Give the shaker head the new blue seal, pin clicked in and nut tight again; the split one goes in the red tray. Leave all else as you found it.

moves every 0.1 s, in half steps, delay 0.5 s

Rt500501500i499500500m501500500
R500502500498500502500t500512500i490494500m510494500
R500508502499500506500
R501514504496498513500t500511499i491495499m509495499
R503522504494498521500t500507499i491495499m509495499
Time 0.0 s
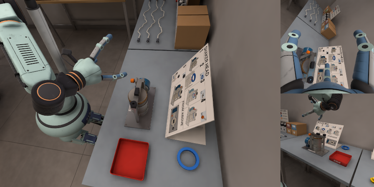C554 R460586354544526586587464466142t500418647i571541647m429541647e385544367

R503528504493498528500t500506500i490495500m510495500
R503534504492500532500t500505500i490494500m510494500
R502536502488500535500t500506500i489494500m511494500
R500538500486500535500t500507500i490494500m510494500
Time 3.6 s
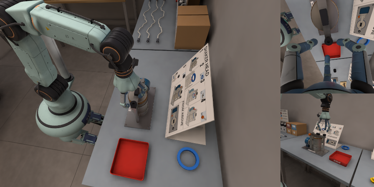C554 R477620332500600500564500423058t500462647i532519646m468519646e396547361

R502528500t500510497i488493496m512493496
R500518500t500498501i503501501m497501501
R500510500
R500506500
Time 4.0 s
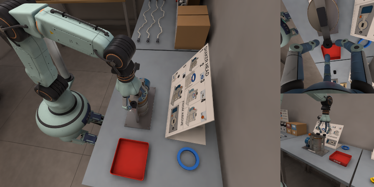C554 R478627331500600500564500423047t500469646i527516646m473516646e399548360

Ri503502501m497502501
Ri501501501m499501501
hold
hold
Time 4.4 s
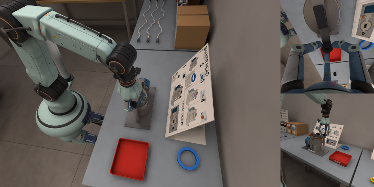C554 R478631331500600500564500423035t500473645i522512645m478512645e399548360

Rt500505500i496498500m504498500
hold
Rt500505500i495497500m505497500
Rt500505500i496497500m504497500
Rt500505500i496497500m504497500
Rt500505500i495497500m505498500
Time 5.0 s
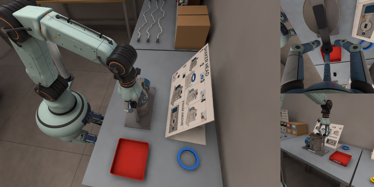C554 R478632331500600500564500423043t500471646i526515647m474515647e400548360

Rt500499500i495498500m505498500
Rt500501499i498499499m502499499
Rt500514494i484491491m517490491
Rt500527486i470483479m530483479
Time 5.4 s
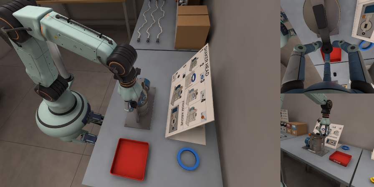C554 R478632331500600500564500423031t500477647i520511647m479511647e400548360

Rt500533480i462479468m538478468
R500500500
R500500500500478500500
R500498500500442500500i464478470
R500498500500438500500
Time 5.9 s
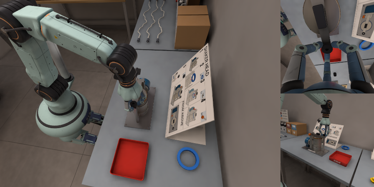C554 R478632331500600500564500423025t500480646i517510646m482510646e400548360

R500498500500466500500
hold
hold
hold
hold
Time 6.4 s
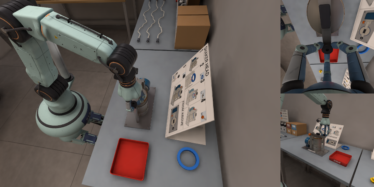C554 R478632331500600500582500442024t500480646i517511646m482510646e400548360

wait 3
R500496500500470500500
R500496500500446500500
R500498500500460500500i465477470
hold
R500498500500498500500
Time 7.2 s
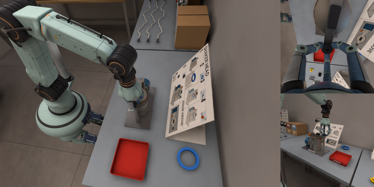C554 R478632331500600500586500450024t500480646i517510646m482510646e400548360

hold
R500496500500494500500
R500496500500470500500
R500498500500450500500
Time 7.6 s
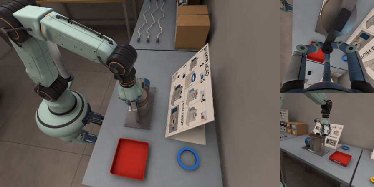C554 R478632331500600500596500474024t500480646i517510646m482510646e400548360

R500498500500464500500
R500496500500488500500
hold
hold
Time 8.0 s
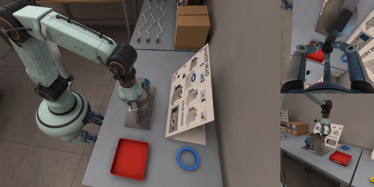C554 R478632331500600500598500479024t500480646i517510646m482510646e400548360

R500498500500470500500
R500498500500446500500
R500496500500460500500
hold
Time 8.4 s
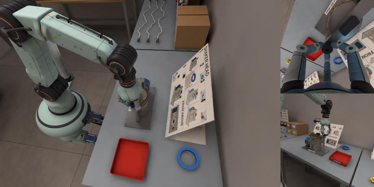C554 R478632331500600500600500500024t500480646i517510646m482510646e400548360

hold
R500496500500458500500
R500496500500416500500
R500496500500400500500
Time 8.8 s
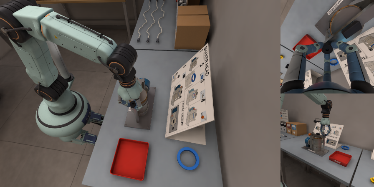C554 R478632331500600500598500520024t500480646i517510646m482510646e400548360

R500496500500400500500
R500496500500400500500
R500496500500398500500
R500496500500398500500
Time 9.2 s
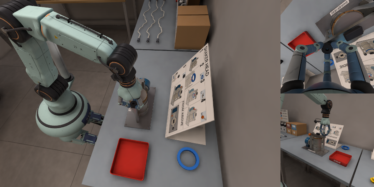C554 R478632331500600500589500546024t500480646i517510646m482510646e400548360

R500496502500400500500
R500496502500400500500
R500496500500400498500
R500496500500400498500
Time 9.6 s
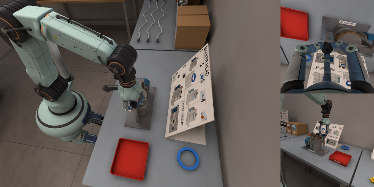C554 R478632331500600500533500594024t500480646i517510646m482510646e400548360

R500496502500406500500
R500496502500440500500
hold
hold
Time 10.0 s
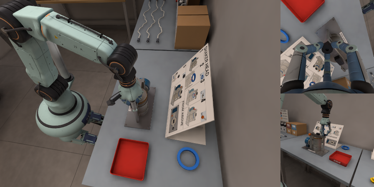C554 R478632331499600500468500595024t500480646i518510646m483510646e400548360

hold
Rt500517492i479487488m521487488
Rt500499500i499500500m501500500
R500498500500502500500t500498500i502501500m498501500
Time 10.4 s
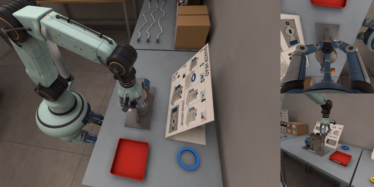C554 R478632331500600500417500556024t500480646i518509646m483510646e399548360

R500498500500510500500t500496500i503502500m497502500
R500500500500548500500t500494499i505503499m494503499
R500500500500588500500t500494500i505504500m494503500
R500500500500604500500m496502500
R500500500500608500500
R500500500500610500500
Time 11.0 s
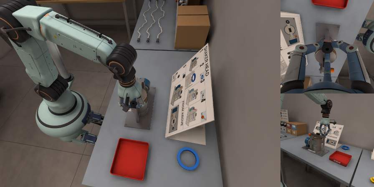C554 R478632331500600500418500558029t500477646i520511647m481512647e399548360

R500500500500610500500
R500500500502608500500
R500500500502608500500
R500500500500608500500
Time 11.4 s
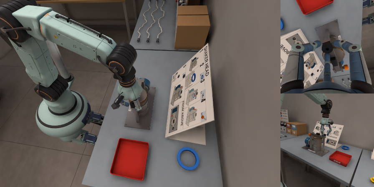C554 R478631331500600500469500595041t500472646i525514646m476514646e399548360

R500500500500610500500
R500500500500610500500
R500500500502608500500
R500500500502610500500
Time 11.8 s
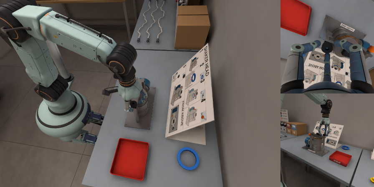C554 R478631331500600500549500587042t500471646i525515646m476514646e399548360

R500500500500610500500
R500500500500608500500
R500500500500610500500
R500500500500610500500
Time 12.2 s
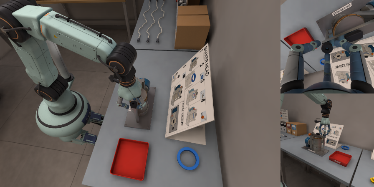C554 R478631331500600500597500523042t500471646i525515646m476514646e399548360

R500500500500608500500
R500500500500608500500
R500500500500610500500
R500500500500610498500
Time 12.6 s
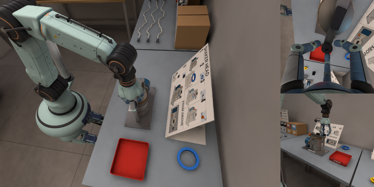C554 R478631331500600500583500444042t500471646i525515646m476514646e400548360

R498500500500610498500
R498500500500608500500
R500500500502610500500
R502500500500608500500
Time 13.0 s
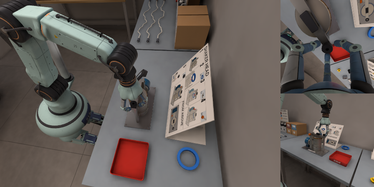C554 R478631331499600500515500401042t500471646i525515646m476514646e400548360

R500500500500608500500
R500500500500608500500
R500500500500600500500
R500500500500564500500
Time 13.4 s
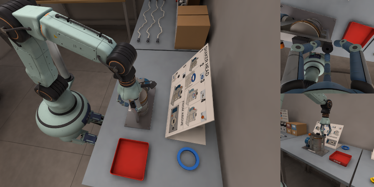C554 R478631331500600500437500422042t500471646i525515646m476514646e400548360

R500500500500522500500
hold
hold
hold
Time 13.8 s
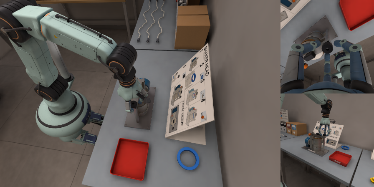C554 R478631331500600500400500493042t500471646i525515646m476514646e400548360

hold
R500502500
hold
hold
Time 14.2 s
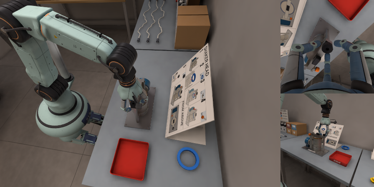C554 R478631331500600500401500511042t500471646i525515646m476514646e400548360

hold
Rt500504500i496498500m504498500
hold
Ri496498500m504498500
Rt500504500i496497500m504498500
Rt500504500i496497500m504498500
Ri496497500m504497500
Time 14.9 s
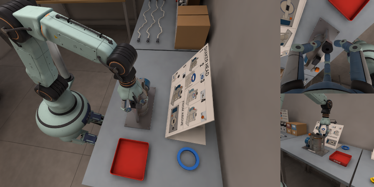C554 R478632331500600500401500511041t500472646i525514647m476514646e400548360

Rt500504500i498499500m499500500
Rt500511495i485492492m514491492
Rt500523488i471484480m529483480
Rt500531480i462478468m538478468
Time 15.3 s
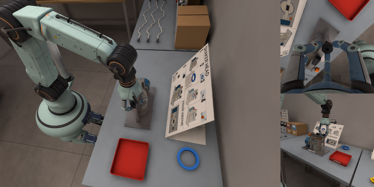C554 R478632331500600500401500511030t500477646i520511647m481512647e400548360

R498500500500476500500m537479469
R500498500500432500500t500529482i464479470m536479470
R500498500500402500500
R498498500500390500500
R498498500500390500500
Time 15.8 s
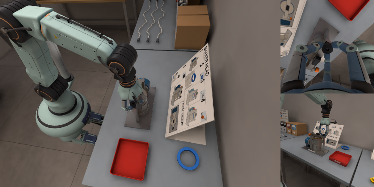C554 R478632331500600500401500511024t500480645i518510646m483510645e400548360

R500498500500390500500
R500498500500392500500
R500498500500392500500
R500498500500390500500
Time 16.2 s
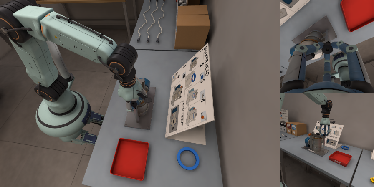C554 R478632331500600500414500449024t500480645i517510646m483510645e400548360

R500498500500392500500
R500498500500392500500
R500498500500392500500
R500498500500390500500
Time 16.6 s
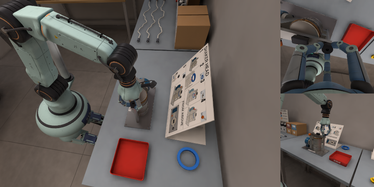C554 R478632331500600500470500405024t500481645i517510646m482510645e400548360

R500498500500390500500
R500498500500392500500
R500498500500390500500m537480470
R500498500500390500500
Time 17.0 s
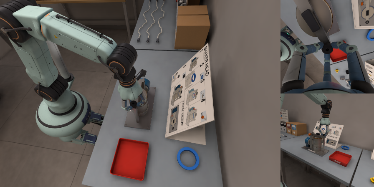C554 R478632331500600500558500418024t500481645i517510646m482510645e400548360

R500498500500390500500
R500498500500392500500
R500498502500390500500
R500498502500390500500
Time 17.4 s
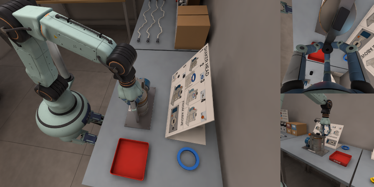C554 R478632331500600500599500488024t500481645i517510646m482510645e399548360

R500498502500390500500
R500498502498392500500
R500498502498392500500
R500498502500390500500
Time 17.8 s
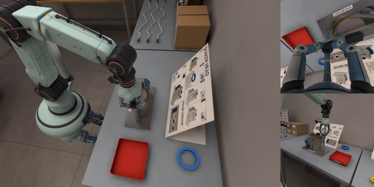C554 R478632331500600500583500556024t500481645i517510646m483510645e399548360

R500498502500388500500
R500498502500390500500
R500498502500392500500
R498498500500416500500
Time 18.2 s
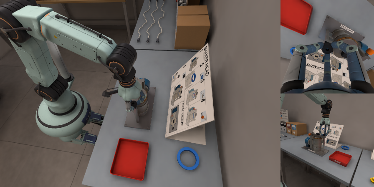C554 R478632331500600500505500600024t500480645i517510646m483510645e399548360

R498498500500458500500
hold
hold
Rt500523487i471483480m529484480
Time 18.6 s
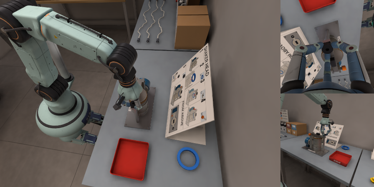C554 R478632331500600500437500577024t500480645i518510646m483510645e400548360

Rt500508496i489494495m511494495
R500498500500502500500t500499500i501500500m499500500
R500498500500510500500t500497500i502502500m498502500
R500500500500548500500t500496500i504502500m496502500
R500500500500588500500t500494500i505504500m495503500
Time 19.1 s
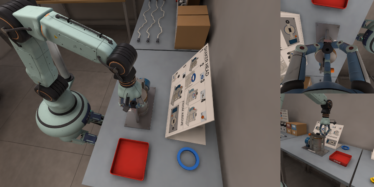C554 R478632331500600500418500557024t500480645i518510646m483511645e400548360

R500500500500606500500t500494500m494502500
R500500500500610500500t500497501m496501501
R500500500500610500500t500499501
R500500500500608500500
R500500500500610500500
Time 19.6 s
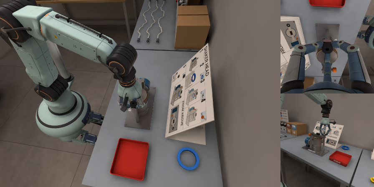C554 R478631331500600500434500575032t500476646i521512646m480513646e400548360

R500500500500608500500
R500500500500608500500
R500500500500608500500
R500500500502610500500
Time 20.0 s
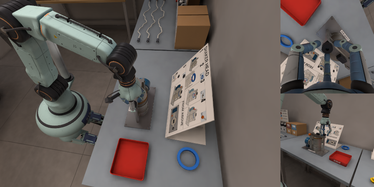C554 R478631331500600500500500600041t500472646i525515646m475514647e399548360

R500500500502608500500
R500500500500610500500
R500500500500608500500
R500500500500610500500
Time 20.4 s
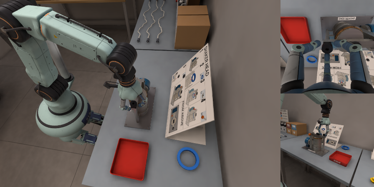C554 R478631331500600500573500568042t500472647i525515646m475514647e399548360

R500500500500610500500
R500500500500608500500
R500500500500608500500
R500500500500610500500
